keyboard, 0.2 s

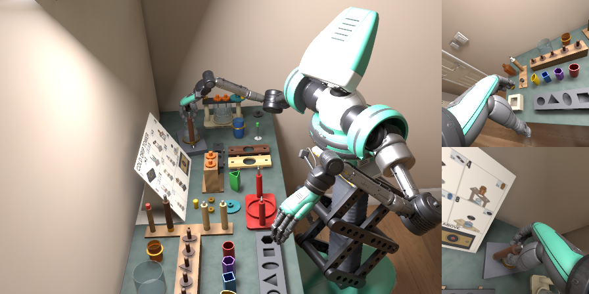R -218 1042 1851, 0 100 0, -96 0 29, 17, tips 15 30 124, 23 61 125, 6 63 125, -10 43 56, -22 42 51. L 131 917 978, 0 100 0, 91 0 41, 96, tips 15 12 123, 21 -106 124, 4 -106 125, -12 -107 122, -28 -104 102. Base. Camera 1226, -4 54 84, 100 8 0

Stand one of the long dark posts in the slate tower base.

R> f5 x15
